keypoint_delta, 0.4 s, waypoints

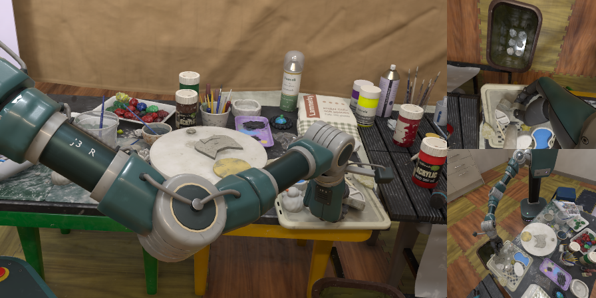R 281 555 784, 49 47 74, -26 88 -39, 6, tips 15 33 125, 24 54 126, 6 54 126, -10 41 64, -21 39 58. Camera 604, 3 49 87, 100 -5 0

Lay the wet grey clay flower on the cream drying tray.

R509489514480565466478548463t500504499i500498500m500498499r500500500l500500499
